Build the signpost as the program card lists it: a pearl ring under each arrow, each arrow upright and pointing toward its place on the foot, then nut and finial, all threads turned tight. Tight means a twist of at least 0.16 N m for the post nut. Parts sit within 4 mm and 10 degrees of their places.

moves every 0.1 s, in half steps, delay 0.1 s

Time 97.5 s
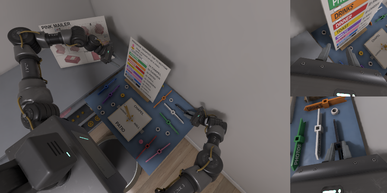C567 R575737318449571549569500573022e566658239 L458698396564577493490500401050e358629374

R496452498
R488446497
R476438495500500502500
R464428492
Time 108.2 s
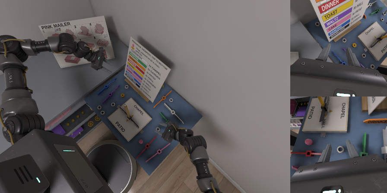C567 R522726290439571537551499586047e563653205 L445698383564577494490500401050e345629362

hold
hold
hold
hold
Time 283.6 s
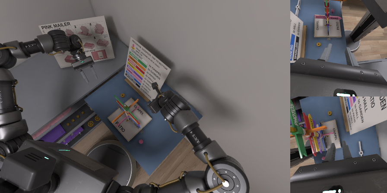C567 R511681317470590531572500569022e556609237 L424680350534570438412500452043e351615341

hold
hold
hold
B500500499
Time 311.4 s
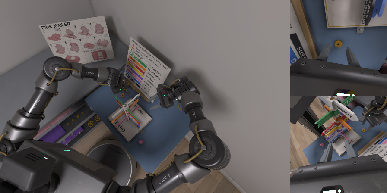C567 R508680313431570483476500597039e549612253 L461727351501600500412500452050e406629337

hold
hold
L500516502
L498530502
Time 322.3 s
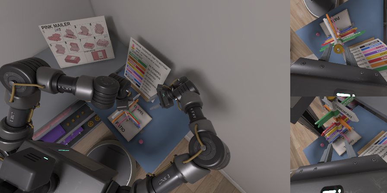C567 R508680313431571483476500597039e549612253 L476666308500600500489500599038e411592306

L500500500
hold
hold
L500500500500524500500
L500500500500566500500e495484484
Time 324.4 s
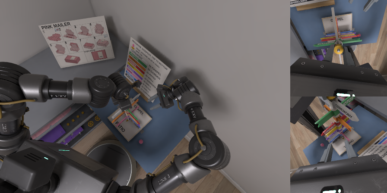C567 R508680313431571483476500597039e549612253 L476666308500600500521500402028e408582292

L498500500500610500500e498500498
L498500502500610500500e498500498
L498500502500610500500e498500500
L498498502500612500500e500500504
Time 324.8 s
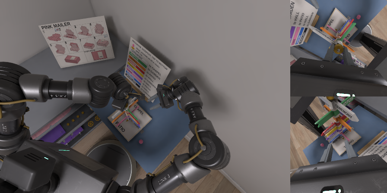C567 R508680313431571483476500597039e549612253 L476666308500600500446500416028e408583292

L498498502500612500500e498500504
L498498502500612498500
L500498502500610498500e498498498
L500498502500610500500
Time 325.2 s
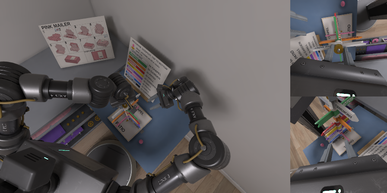C567 R508680313431571483476500597039e549612253 L476666307500600499402500479028e408582292

L500498502500586500500
L500498502502544498500
hold
R500500500 L500498502500502500500
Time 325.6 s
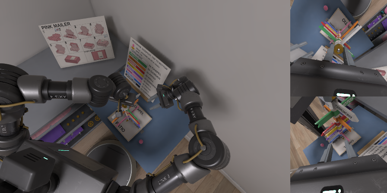C567 R508680313431571483476500597039e549612253 L476666307500600500404500528028e408582290

hold
hold
L500498502500500498513
hold
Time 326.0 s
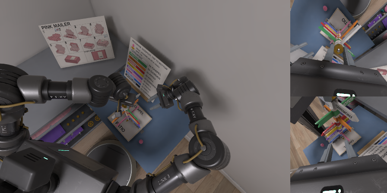C567 R508680313431571483476500597039e549612253 L476666307500600500404500529028e408582290

hold
hold
L500500498500492500500
L500500498500456500500
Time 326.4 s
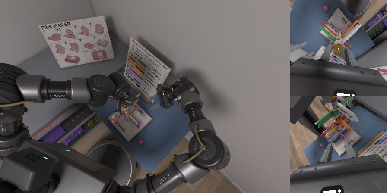C567 R508680313431571483476500597039e549612253 L476666308501600500404501527041e408581290

L500500500500418500500
L500500500500396500500
R500500502 L498500500500392500500
L498500500500392500500
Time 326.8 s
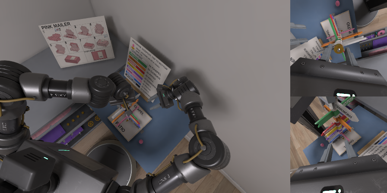C567 R508680313431571483476500597039e549612253 L476666308501600500407501463041e408583294

L500500500500390500500
L500500500500390500500
L500500500498392502500
L500500500498392500500
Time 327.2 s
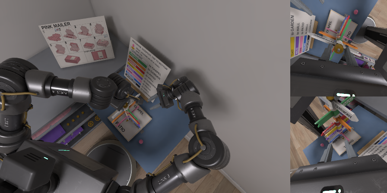C567 R508680313431571483476500597039e549612253 L476666308500600500460500408041e409587299

L500500500500392500500
L498500500500392500500
L500500500500390502500
L500500500500390502500e507512510
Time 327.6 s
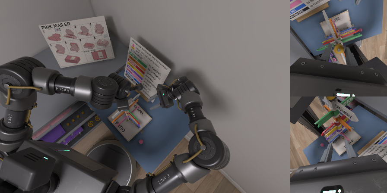C567 R508680313431571483476500597039e549612253 L476666308501600500535499406041e410591304

L500500498500390500500e502504502
L500498500500392500500e498500502
L498498500500392500500e500500498
L498500500500390500500e500498498
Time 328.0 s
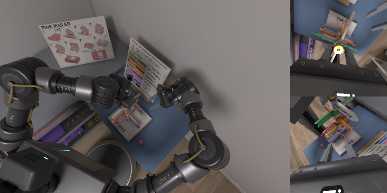C567 R508680313431571483476500597039e549612253 L476666308501600500591499458041e411591305

L500502500500392500500e500502500
L500500500500390500500e502500500
L500500500500390500500e502498498
L500498500500390500500e500498498
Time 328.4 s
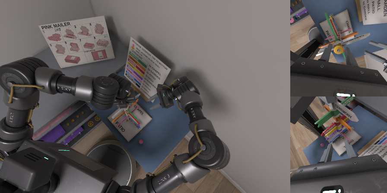C567 R508680313431571483476500597039e549612253 L476666308501600500595499533041e411591305

L500500498498390500500e500500500
L500500498498390500500e500500500
L498500500500390500500e500500500
L498500500500392500500e500500500
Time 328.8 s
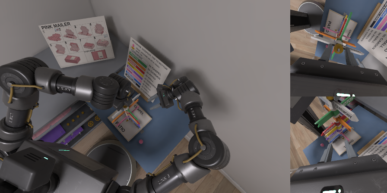C567 R508680313431571483476500597039e549612253 L476666308501600500544500590041e411591305

L498500500500396500500e500500500
L500500500500424500500e500498498
L500502500500458500500
L500502500498482500500
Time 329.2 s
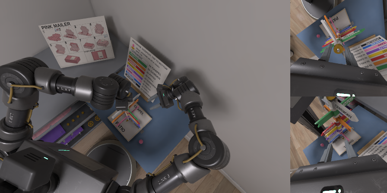C567 R508680313431571483476500597039e549612253 L476666308500600500492500600041e411591304

hold
L500498500500500500500
L500498500500502500460
hold
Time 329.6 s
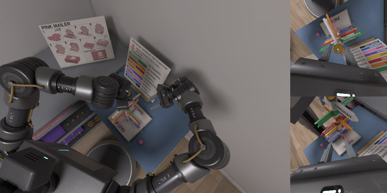C567 R508680313431571483476500597039e549612253 L476666308500600500489500599040e411592305

L498500500500500500500
hold
L498500500500506500500
L498500500500544500500
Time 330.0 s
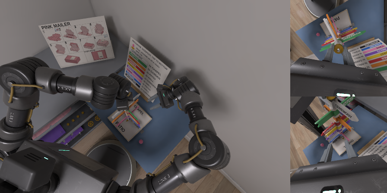C567 R508680313431571483476500597039e549612253 L476666308501600500490501600028e411592305

L498500500500584500500e493482480
L498500500502606500500
L498500502502610500500
L498500502500612500500
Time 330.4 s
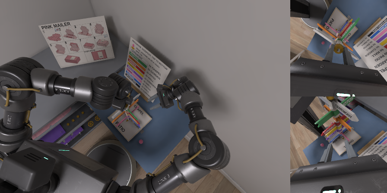C567 R508680313431571483476500597039e549612253 L476666308500600499554500584028e409588301

L500500502500612500500
L500500502502612498500e493480472
L500500502502612498500
L500500502502610500500
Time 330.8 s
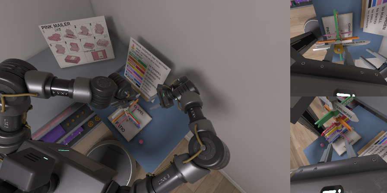C567 R508680313431571483476500597039e549612253 L476666308500600499598500522028e408585296

L500500502502612500500
L500500502500610498500
L500500502500610498500e498496494
R500500500 L500500500500610498500e500500502
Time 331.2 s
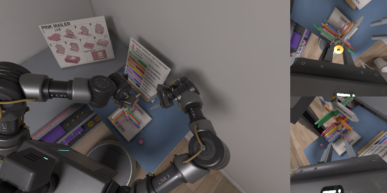C567 R508680313431571483476500597039e549612253 L476666308500600500584500446028e408583292

L500500500500610498500e500500502
L500500500500612498500e500498498
L500500502500612498500e498500502
L500500502500610500500e500500502
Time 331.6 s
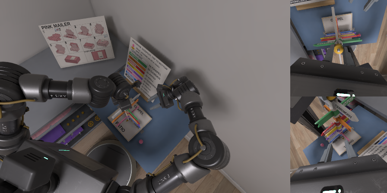C567 R508680313431571483476500597039e549612253 L476666308500600500521500402028e408583292

L500500500500610500500e500502504
L500500500500610498500e500500502
L500500500500612498500e498500500
L500500500500612500500e500500500
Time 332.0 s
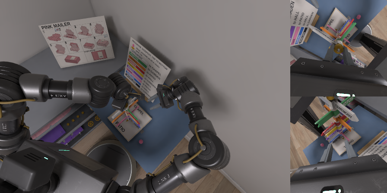C567 R508680313431571483476500597039e549612253 L476666308500600500445500416028e408583292

L500500500500610500500e500500502
L500500500500610498500e498498500
R498500500 L500500500500610500500e500500500
L500500500500612500500e500500500
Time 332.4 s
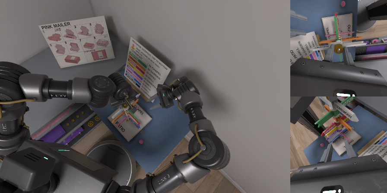C567 R508680313431571483476500597039e549612253 L476666308500600500402500478028e408583292

L500500500500606498500
L500498500500566498500
L500498500500528500500
hold
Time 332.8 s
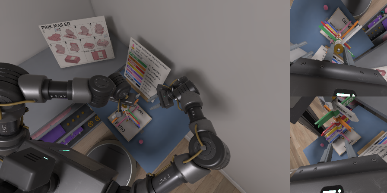C567 R508680313431571483476500597039e549612253 L476666308500600500404500528028e408582290

hold
L500498500500498498513
hold
L500498500500500500500
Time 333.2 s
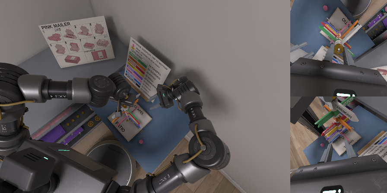C567 R508680313431571483476500597039e549612253 L476666308500600500404501528030e408582291

hold
L498500500500494500500
L498502500500456500500
L500502500500418500500
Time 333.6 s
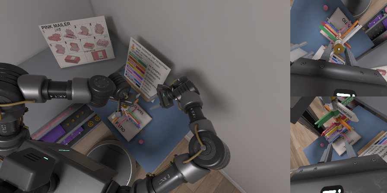C567 R508680313431571483476500597039e549612253 L476666308500600500401500517041e408582291

L500500500500396500500
L500498500500392500500
L500498500500392500500
L500500500500390500500
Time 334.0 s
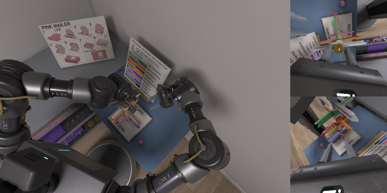C567 R508680313431571483476500597039e549612253 L476666308500600500417500445041e408585296

L498502500500392500500
L498500500500392500500
L500500500500392500500
L500500500500390500500
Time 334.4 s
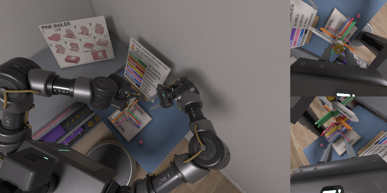C567 R508680313431571483476500597039e549612253 L476666308500600500478500402041e409588301

L500500500500390500500
L500500500500392500500e507516514
L500500500500392500500e506510508
L498500498500392500500e502502502
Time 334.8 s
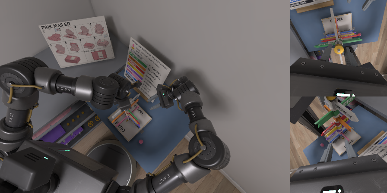C567 R508680313431571483476500597039e549612253 L476666308501600500553500415041e411592305

L500498498500392500500e500498498
L500500500500390500500e500500500
L500500500498390500500e500500500
L500500500498392500500e500498498
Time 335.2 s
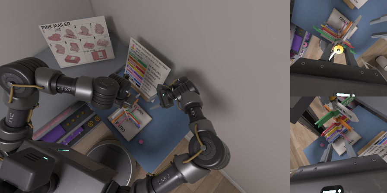C567 R508680313431571483476500597039e549612253 L476666308501600500597499476041e411592305

L498500500500392500500
L498500500500392500500e502500500
L500500500500390500500e500496496
L500500500500390500500e502498496
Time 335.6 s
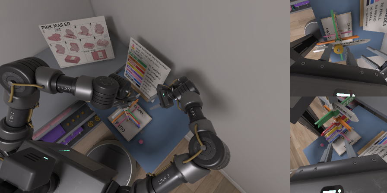C567 R508680313431571483476500597039e549612253 L476666308501600500586499550041e411591305

L500500498500390500500e502502500
L498500500498390500500e500498498
L498498500498390500500
L498498500500398500500e500500500
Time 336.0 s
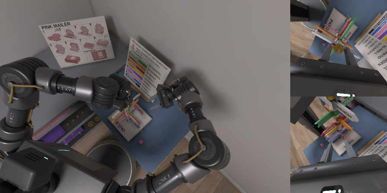C567 R508680313431571483476500597039e549612253 L476666308501600500526500597041e411592305

L500502500500426500500
L500502500500458500500
L500500500500482500500
hold
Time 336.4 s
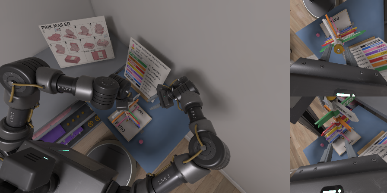C567 R508680313431571483476500597039e549612253 L476666308501600500489500599041e411592306

hold
L500500500500502500460
hold
hold
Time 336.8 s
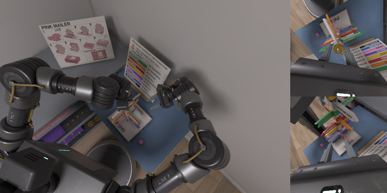C567 R508680313431571483476500597039e549612253 L476666308500600500490500599029e411592305

hold
L500500500500506500500
L500500500500542500500e495488488
L500500500500584500500
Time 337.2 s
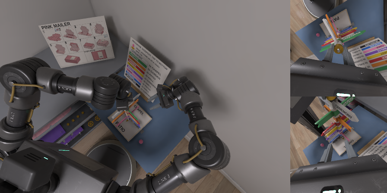C567 R507680313431571483476500597039e549612253 L476666308500600500500500600028e411591305

R500500500 L500500500500606500500
L500500500500610500500
L500500500500610500500e491478476
L500500500500610500500
